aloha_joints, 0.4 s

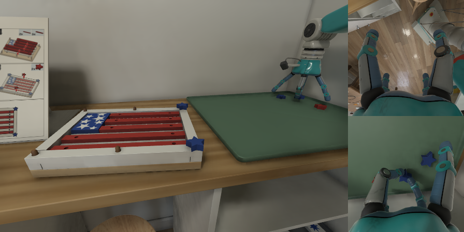R joints 34 93 -56 49 111 -74 43, 314 -782 33, 1 -1 -100, 16 -99 1, 13, tips 0 -14 123, 82 0 119, 0 12 122, -83 0 119. L joints 73 69 -42 130 -73 106 -11, 332 248 203, 0 0 -100, 0 -100 0, 126, tips 0 73 123, 73 0 123, 0 -73 123, -73 0 123. Torso joints 435. Base. Head -38 24. Camera 150 -57 201, 72 -56 -41, -62 -79 0
[1.274, 1.203, -0.734, 2.262, -1.273, 1.847, -0.192, 1.00, 0.000, 0.073, 0.123, 0.073, 0.000, 0.123, 0.000, -0.073, 0.123, -0.073, 0.000, 0.123, 0.587, 1.630, -0.978, 0.849, 1.944, -1.293, 0.754, 0.10, 0.000, -0.014, 0.123, 0.082, 0.000, 0.119, 0.000, 0.012, 0.122, -0.083, 0.000, 0.119, 0.435, 0.000, 0.000, 0.000, -0.663, 0.420]

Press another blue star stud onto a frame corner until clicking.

[1.274, 1.203, -0.734, 2.262, -1.273, 1.847, -0.192, 1.00, 0.000, 0.073, 0.123, 0.073, 0.000, 0.123, 0.000, -0.073, 0.123, -0.073, 0.000, 0.123, 0.535, 1.801, -0.944, 1.313, 1.930, -1.203, 0.913, 0.00, 0.000, -0.005, 0.118, 0.075, 0.000, 0.122, 0.000, 0.001, 0.116, -0.079, 0.000, 0.121, 0.435, 0.000, 0.000, 0.000, -0.662, 0.420]
